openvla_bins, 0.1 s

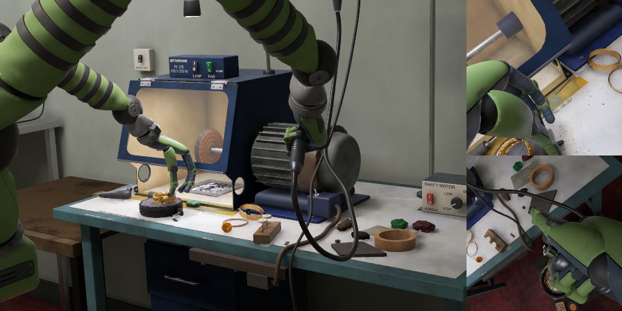R 75 -6 1476, -63 44 64, 75 54 37, 0, tips 73 113 91, 22 34 57, 5 35 55. L -145 88 2033, 12 98 14, -79 18 -59, 25, tips 15 -20 147, 23 -64 144, 6 -56 142. Camera 565, -4 -98 -20

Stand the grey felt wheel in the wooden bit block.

129 128 129 128 128 128 0 128 128 128 128 128 128 128 128 128 128 129 129 128 130 129 66 128 128 128 128 128 128 128 127 129
